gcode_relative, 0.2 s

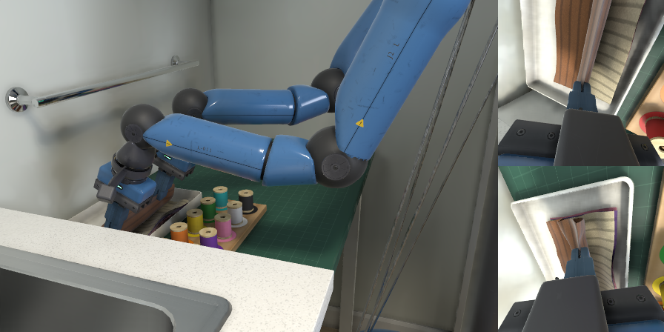R 619 84 58, 43 -4 -90, -90 7 -43, 2. L 631 249 59, 43 -3 -90, -90 6 -43, 2. Base. Camera 168 858 437, 28 -90 -35, -96 -28 -3

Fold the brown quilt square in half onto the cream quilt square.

T1 G91 G1 X-8.9 Y0.7 Z-7.6 A0.1 B1.2 C0.0 S0.8
T2 G91 G1 X-9.9 Y0.7 Z-8.1 A0.0 B1.2 C-0.1 S0.0
